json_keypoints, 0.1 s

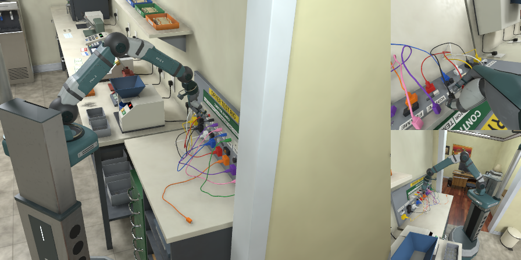R 592 -353 1085, 7 -73 -68, 49 62 -61, 12, tips 15 28 125, 15 67 126, 6 42 73. Base. Camera -946 -1194 2007, 75 44 -50, 50 -86 0
{"arm": {"points": [583.9, -265.8, 1166.9, 584.3, -362.7, 1094.4, 599.9, -343.0, 1075.2], "thumb": [15.3, 28.0, 124.6], "index": [15.1, 66.7, 125.7], "middle": [5.9, 42.5, 72.7]}, "base": [0.0, 0.0, 0.000]}

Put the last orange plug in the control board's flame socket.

{"arm": {"points": [545.2, -278.2, 1151.4, 538.7, -374.8, 1078.8, 557.7, -357.4, 1060.8], "thumb": [15.2, 28.1, 124.6], "index": [15.0, 66.1, 125.7], "middle": [5.8, 42.8, 73.3]}}
